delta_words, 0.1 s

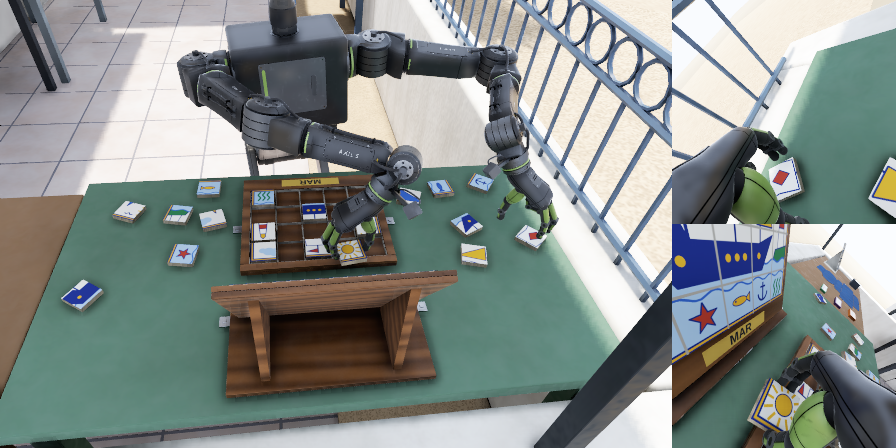R 52 738 682, 1 100 -1, -97 0 -25, 51, tips 14 13 124, 24 79 125, 6 79 125, -10 43 56, -22 42 51. L 450 744 778, 0 100 1, -83 0 56, 79, tips 15 0 124, 23 -94 125, 6 -94 125, -10 -41 66, -21 -39 60. Base. Camera 793, 2 70 72, 100 -3 0

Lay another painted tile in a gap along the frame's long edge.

R right 5 up 1 away 3 tipaway 0 close 15t501516498i500493499m500493499r500500500l501499501 L right 2 down 1 away 1 tipaway 0 open 1t500500500i500500500m500500500r500501500l501500500 B485547473
